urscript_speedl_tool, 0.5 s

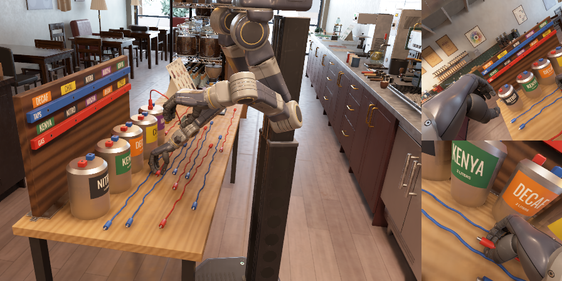R -201 717 1394, -10 98 -20, -99 -7 13, 16, tips 14 27 125, 21 58 126, 4 57 126, -12 54 122, -28 56 109. L -80 339 992, -41 88 26, 82 48 -31, 26, tips 15 -26 125, 21 -67 125, 4 -68 125, -12 -68 121, -28 -70 109. Base. Camera 734, 2 37 93, 100 -4 0

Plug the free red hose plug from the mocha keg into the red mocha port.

speedl(in_tool([0.000, 0.000, 0.000, 0.00, 0.00, 0.00]), a=5) # right
rq_move(254) # right
set_thumb([0.005, 0.050, -0.017]) # right
set_index([-0.002, -0.028, -0.010]) # right
set_middle([0.001, -0.010, -0.006]) # right
set_ring([0.000, -0.007, 0.000]) # right
set_little([0.000, -0.005, 0.000]) # right
speedl(in_tool([0.000, 0.000, 0.000, 0.00, 0.00, 0.00]), a=5) # left
rq_move(184) # left
set_thumb([0.000, 0.000, 0.000]) # left
set_index([0.000, 0.000, 0.000]) # left
set_middle([0.000, 0.000, 0.000]) # left
set_ring([0.000, 0.000, 0.000]) # left
set_little([0.000, 0.000, 0.000]) # left
set_base([0.000, 0.000, 0.000])
